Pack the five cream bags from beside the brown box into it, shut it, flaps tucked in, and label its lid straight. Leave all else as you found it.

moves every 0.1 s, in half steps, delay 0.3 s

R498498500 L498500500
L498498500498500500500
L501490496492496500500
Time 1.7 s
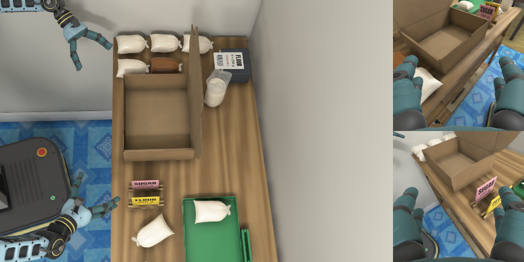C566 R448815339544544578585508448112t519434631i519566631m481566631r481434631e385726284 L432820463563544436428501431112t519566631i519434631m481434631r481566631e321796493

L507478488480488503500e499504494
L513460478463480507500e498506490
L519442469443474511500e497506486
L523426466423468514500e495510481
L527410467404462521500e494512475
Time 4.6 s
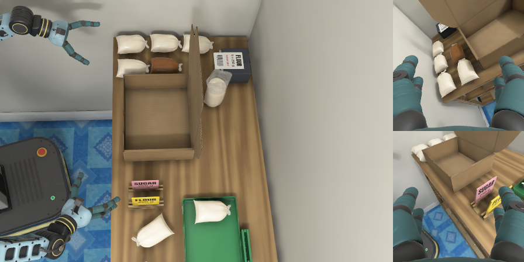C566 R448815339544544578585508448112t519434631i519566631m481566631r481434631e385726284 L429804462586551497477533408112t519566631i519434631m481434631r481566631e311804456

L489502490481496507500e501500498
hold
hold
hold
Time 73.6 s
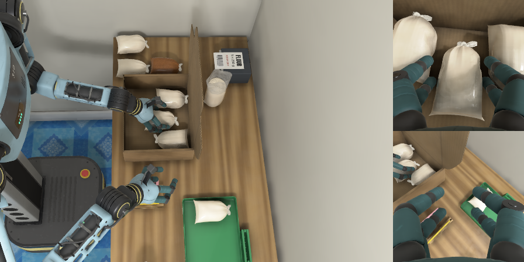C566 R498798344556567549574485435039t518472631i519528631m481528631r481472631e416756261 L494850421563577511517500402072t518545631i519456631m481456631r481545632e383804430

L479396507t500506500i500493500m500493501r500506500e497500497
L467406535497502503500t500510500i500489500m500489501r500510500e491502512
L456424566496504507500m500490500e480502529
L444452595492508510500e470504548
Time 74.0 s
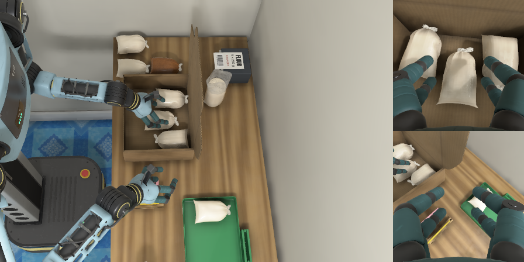C566 R498798344556567549574485435039t518472631i519528631m481528631r481472631e416756261 L492837421563576511517500402073t518545631i519456631m481456631r481545632e382804429

L440472611492510510500e464502558
L437486618492510510500e460498565
L438492620492510510500
L438494621492508510500
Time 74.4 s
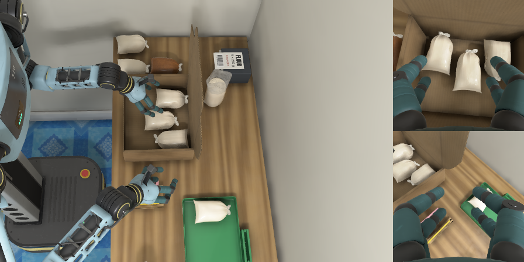C566 R498798344556566549574485435039t518472631i519528631m481528631r481472631e416756261 L485825431561579507515497401092t518554631i519446632m481446631r481554632e377804435

L436494622492508510500
L436496620493510512500
L433500617493510512500
L428514603493510512500
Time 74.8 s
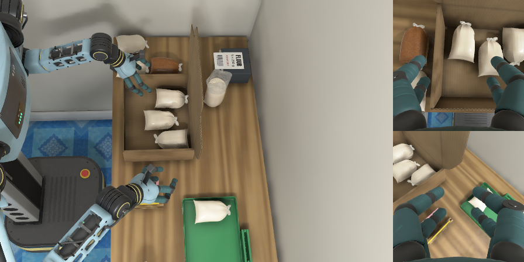C566 R498798344556567549574485435039t518472631i519528631m481528631r481472631e416756261 L474824450556583499509493401093t518554631i519446632m481445631r481555632e370803446

L424530588492508510500
L423546564492508510500
L426556544494506508500
L438552525496504507500
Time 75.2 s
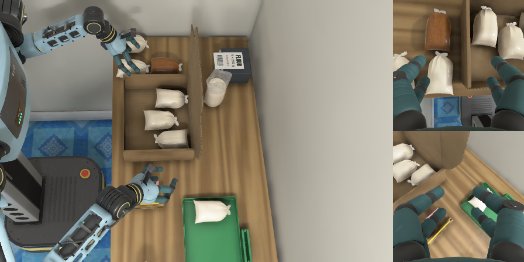C566 R498798344556567549574485435039t518472631i519528631m481528631r481472631e416756261 L463825469551586492504489401093t518554631i519445632m481445631r481555632e364800453

L452544515497502505500
L471526507
L484514504
hold
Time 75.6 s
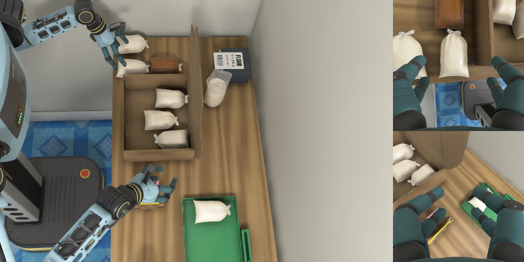C566 R498797344556567549574485435039t518472631i519528631m481528631r481472631e416756261 L452833476547588487501485401093t518554631i519445632m481445631r481555632e356797453

hold
hold
hold
hold
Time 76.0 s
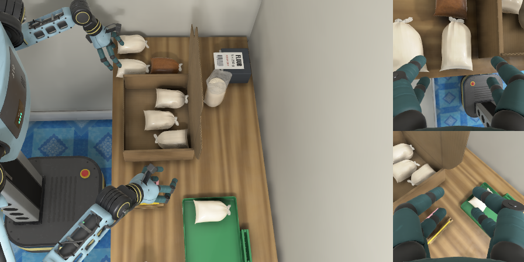C566 R498798344556567549574485435039t518472631i519528631m481528631r481472631e416756261 L449836476546588486501484401093t518554631i519445632m481445631r481555632e355797452

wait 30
L510508500504504501500t500499500i500502500m500503501r500499500
L524518498510506500500t500495500i500508501m500509501r500492501
L534532496512506499500t500499500i500501500m500503500r500499500
L538544495510506500500t500495501i500508501m500509501r500492501
L535554494t500499500i500501500m500501500r500500499
L534558494504502499500t500494500i500507500m500507500r500493500
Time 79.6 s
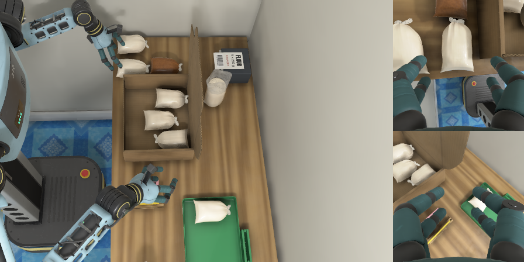C566 R498797344557567549574485435039t518472631i519528631m481528631r481472631e416756261 L452838476545588488499488401087t518552631i519449632m481450632r481551632e357798453

L528556495t500498499i500501499m500502499r500499499
L523548494t500497499i500501499m500502499r500497499
L518538496t500496499i500502499m500502499r500497499
L514528497t500496500i500503500r500496500
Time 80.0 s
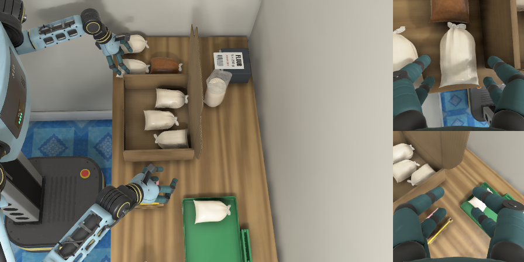C566 R498798344557567549574485435039t518472631i519528631m481528631r481472631e416756261 L458847475545589491497491400079t518548632i519453632m481455632r481547632e362800453

L508518498t500495500i500506500m500507500r500494500
Lt500499500i500502500m500500501r500498500
Lm500499500
Lt500495500i500504500m500505500r500495500
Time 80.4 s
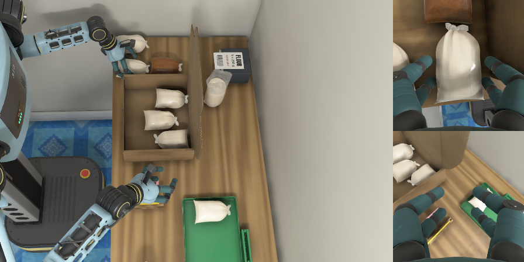C566 R498798344557567549574485435039t518472631i519528631m481528631r481472631e416756261 L461853475545589491497491400072t518544631i519455631m481457631r481544631e365801452

Li500509500m500507500
Lt500494500i500504500m500505500
Lt500495500i500505500m500505500r500495500
Lt500495500
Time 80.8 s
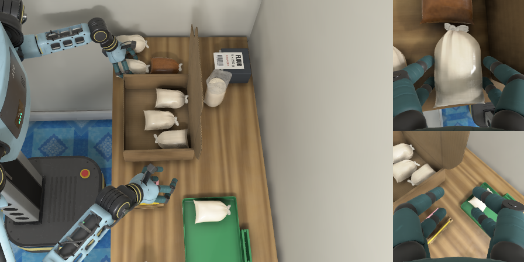C566 R498798344557567549574485435039t518472631i519528631m481528631r481472631e416756261 L462854475545589491497491400066t518540631i519458631m481459631r481542631e365801452

Lt500495500
Lr500499500
Lt501500500r500501500
Lr500501500
Li500500499m500500499r500499500
Lt500494500i500507500m500507500r500492500
Lt500489499i500514499m500513499r500485499
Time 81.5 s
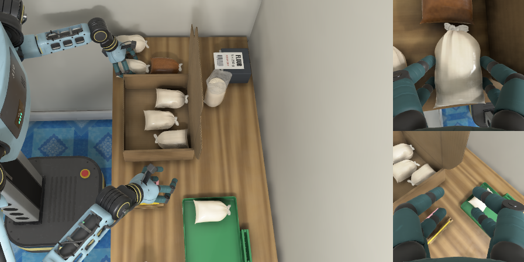C566 R498798344557567549574485435039t518472631i519528631m481528631r481472631e416756261 L462854475545589491497491400063t519539631i519460631m481460631r481543631e365801452

L498496500t500487498i500519498m500519498r500480498
L498478500t500487498i500518497m500518497r500481498
L499454502t500487498i500519497m500519497r500482498
L499424502t500488498r500482497e498496519
L499398502498498500500t500488498i500518497m500519497r500482497
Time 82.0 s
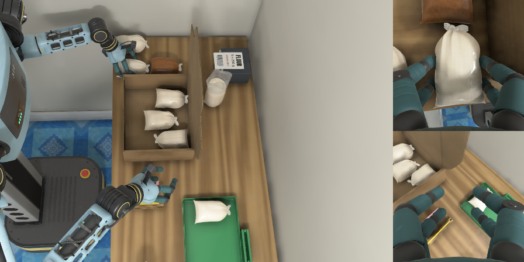C566 R498798344556567549574485435039t518472631i519528631m481528631r481472631e416756261 L462854475545589491497491400055t519534631i519463631m481463631r481538631e365801452

L497386503m500518497r500483497
L497384503t500491499i500514498m500515498r500486498
L498402500500500502500t500493499i500511498m500511498r500490499
L498424500t500495500i500508499m500509499r500492500
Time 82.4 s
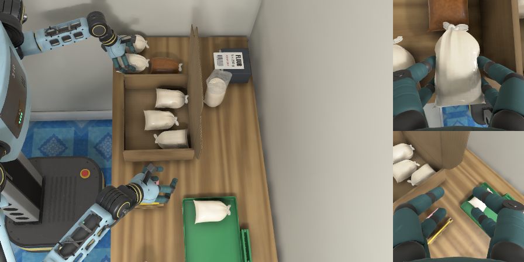C566 R498798344556567549574485435039t518472631i519528631m481528631r481472631e416756261 L462841475545589491497491400049t518531630i519466631m481465631r481535631e365800455

L498454500t500496500i500507499m500507499r500494500
Lt500496500i500506500m500506500r500495500
Lt500494499i500508499m500508499r500492499
Lt500492498i500512498m500512498r500488498
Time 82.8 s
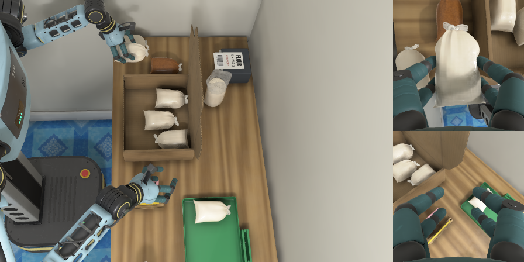C566 R498798344556567549574485435039t518472631i519528631m481528631r481472631e416756261 L462826475544589491498491400051t518532631i519465631m481465631r481536631e368800458

Lt500490498i500516497m500516497r500485497
hold
Lt500492499i500513498m500514498r500488498
Lt501494499i500510499m500510499r500491499
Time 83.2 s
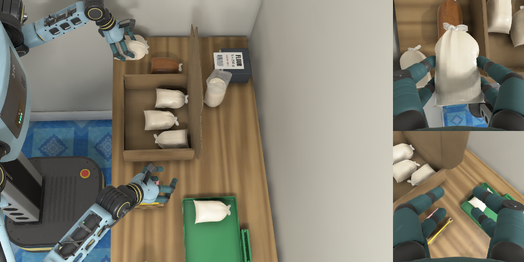C566 R498797344556567549574485435039t518472631i519528631m481528631r481472631e416756261 L461824475544589491498491400051t518531631i519464631m481464631r481536631e368800459

Lt501496499i500508499m500508499r500494499
Lt500497500i500506500m500507500r500495500
hold
Lt500493500i500511499m500511499r500490500
Lt500490498i500516497m500516497r500485498
Lt500489498i500517497m500517497r500483498
Lt500491498i500514498m500514498r500487498
Lt500494499i500510499m500511499r500491499
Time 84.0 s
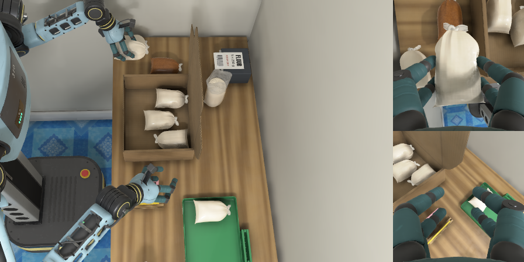C566 R498798344556567549574485435039t518472631i519528631m481528631r481472631e416756261 L462824475544589491498491400051t518531631i519465631m481464631r481536631e368800459

Lt501496499i500508499m500508499r500493499
Li500507499m500508499r500494499
Lt500497499i500506499m500507499r500495499
Lt500495499i500508499m500509499r500493499
Lt500492499i500513498m500513498r500488498
Lt500489498i500517497m500517497r500484498
hold
Lt500492499i500514498m500514498r500487499
Lt500494500i500510499m500510499r500491499
Lt500496500i500508499m500508499r500493499
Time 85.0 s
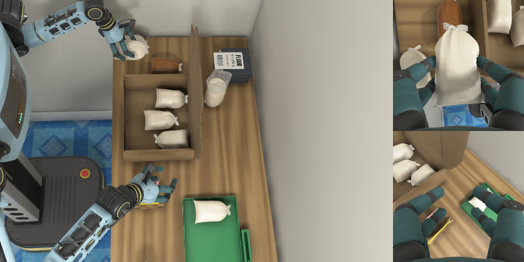C566 R498798344556567549574485435039t518472631i519528631m481528631r481472631e416756261 L462824475544589491498491400049t518531631i519465631m481465631r481535631e368800459

Li500507499m500507499r500494499
Lt501496499i500506499m500506499r500495499
hold
Lt500495499i500509499m500509499r500492499
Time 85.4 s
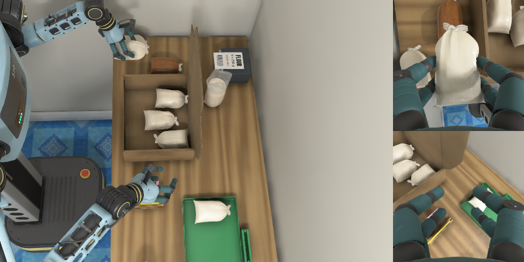C566 R498798344556567549574485435039t518472631i519528631m481528631r481472631e416756261 L462824475544589491498491400051t518531631i519464631m481464631r481536631e368800459

Lt500493499i500512499m500512499r500489499
Lt500490498i500516498m500516498r500485498
hold
Lt500492499i500513498m500513498r500488499
Lt500494499i500510498m500511498r500490499
Lt500495500i500508499m500509499r500492500
Lt500496499i500506499m500507499r500494499
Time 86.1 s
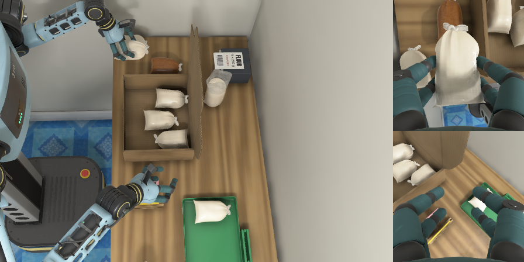C566 R498798344556567549574485435039t518472631i519528631m481528631r481472631e416756261 L462824475544589491498491400049t518531631i519465631m481465631r481535631e368800459

L498498499t500496500m500506500r500494500
L505496485498500500500i500508499m500508499r500493499
L512496464t500492499i500512499m500512498r500489499
L522496435499500502500t500490498i500515498m500515497r500486498
L532496410499500504500i500514498m500514498
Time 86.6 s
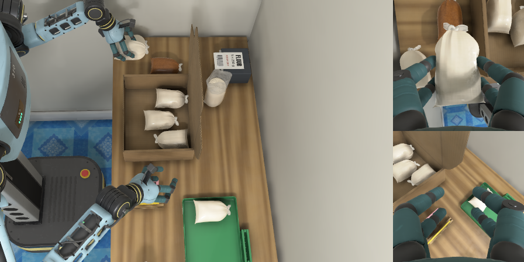C566 R498798344556567549574485435039t518472631i519528631m481528631r481472631e416756261 L462824475544589491498491400052t518532631i519464631m481464631r481537631e368800459

L538496390497500505500t501493499i500511499m500511499r500489499
L543494379495500505500t501495499i500508499m500509499r500492499
L544494374495498505500t500496499i500507499m500507499r500494499
L544494374495500505500t500497499i500506499m500506499r500495499
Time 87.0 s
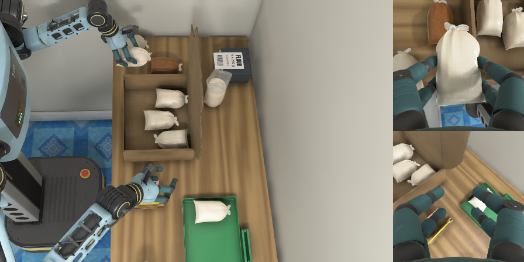C566 R498798344557567549574485435039t518472631i519528631m481528631r481472631e416756261 L466824464542590490498490400049t518531631i519465631m481465631r481535631e373802455

L540496375497500505500i500507499m500507499
L537498378497500505500t500493499i500511499m500512499r500489499
L530504384t500489498i500517497m500517497r500484498e545502456
L522510394497500503500t500488498i500518497m500519497r500482498e534500459
